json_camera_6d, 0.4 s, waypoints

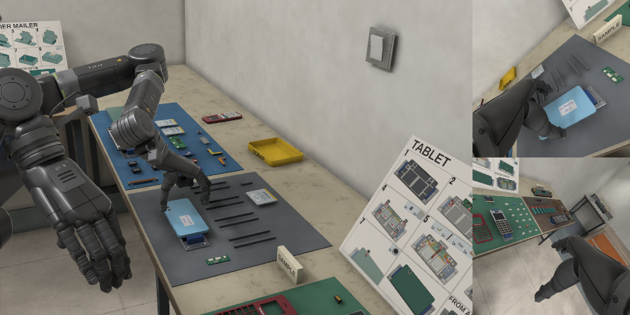R -192 131 650, -3 91 42, 82 26 -52, 96, tips 15 -12 123, 21 106 124, 4 106 125, -13 107 122, -28 104 102. L -122 106 1159, -2 91 42, -91 16 -38, 86, tips 15 3 124, 24 -97 125, 6 -97 126, -10 -40 66, -21 -39 60. Base. Camera 647, 2 -91 -42
{"right": {"position": [-0.192, 0.131, 0.650], "rotation": [0.579, -0.329, 0.746, 0.815, 0.262, -0.517], "gripper": 0.096, "thumb": [0.015, -0.012, 0.123], "index": [0.021, 0.106, 0.124], "middle": [0.004, 0.106, 0.125], "ring": [-0.013, 0.107, 0.122], "little": [-0.028, 0.104, 0.102]}, "left": {"position": [-0.122, 0.106, 1.159], "rotation": [0.407, 0.392, -0.825, -0.913, 0.156, -0.377], "gripper": 0.086, "thumb": [0.015, 0.003, 0.124], "index": [0.024, -0.097, 0.125], "middle": [0.006, -0.097, 0.126], "ring": [-0.010, -0.040, 0.066], "little": [-0.021, -0.039, 0.060]}, "base": [0.000, 0.000, 0.000]}

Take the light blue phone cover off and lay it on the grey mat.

{"right": {"position": [-0.192, 0.131, 0.650], "rotation": [0.579, -0.329, 0.746, 0.815, 0.262, -0.517], "gripper": 0.096, "thumb": [0.015, -0.012, 0.123], "index": [0.021, 0.106, 0.124], "middle": [0.004, 0.106, 0.125], "ring": [-0.013, 0.107, 0.122], "little": [-0.028, 0.104, 0.102]}, "left": {"position": [-0.125, 0.137, 1.173], "rotation": [0.402, 0.389, -0.829, -0.915, 0.161, -0.369], "gripper": 0.086, "thumb": [0.015, 0.004, 0.125], "index": [0.023, -0.097, 0.126], "middle": [0.006, -0.097, 0.126], "ring": [-0.010, -0.040, 0.066], "little": [-0.021, -0.039, 0.060]}, "base": [0.000, 0.000, 0.000]}
